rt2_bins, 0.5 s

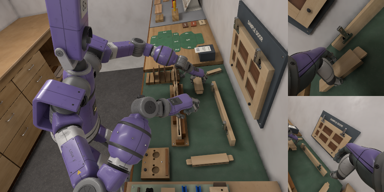R 489 -118 326, 31 21 -93, 83 41 37, 38, tips 15 20 124, 24 73 126, 6 73 125, -10 40 66. L 595 413 24, 1 21 -98, -100 2 0, 50, tips 15 -13 125, 24 -77 125, 6 -78 125, -10 -40 61. Base. Camera 464 -635 908, -18 72 -67, 98 7 -19

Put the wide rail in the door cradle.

0 128 128 128 128 128 128 156 128 128 128 128 128 128 128 128 128 128 128 128 136 104 196 100 110 141 162 128 127 127 128 128 128 128 128 128 128 127 125 128 128 128
